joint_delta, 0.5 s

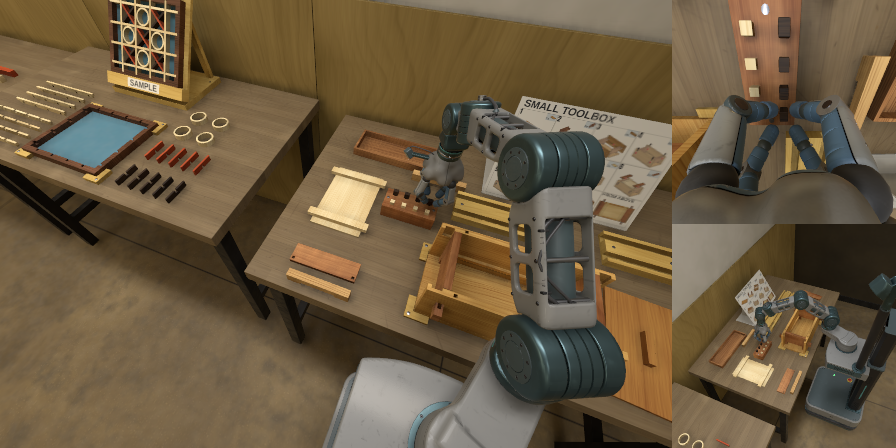R joints 21 -46 46 73 1 61 69, 652 145 883, 1 -1 -100, 71 -70 1, 28, tips 0 -24 158, 24 0 157, 0 24 157, -24 0 158. Torso joints 582. Base. Head 22 54. Camera 8 190 1545, 54 22 -81, 37 -93 0

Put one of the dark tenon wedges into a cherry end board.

R501500512505500483498485t500508500i493500500m500493500r507500500 B500500500
